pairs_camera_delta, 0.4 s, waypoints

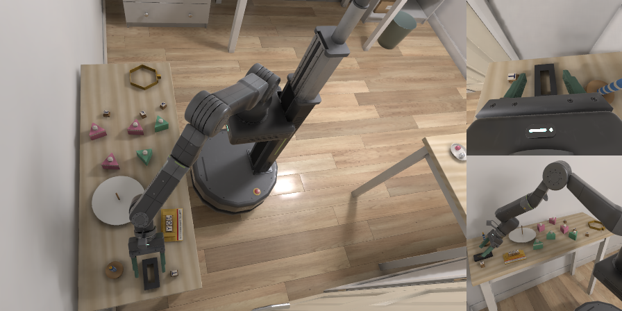R -278 384 1001, 5 98 21, -96 10 -25, 75. Base. Camera 1145, 18 -44 -88

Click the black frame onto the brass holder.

position x=-5 y=+15 z=+22 rotation rx=-0.1 ry=-0.1 rz=+0.1 | base forward=+0 left=+0 turn_left=+0.0
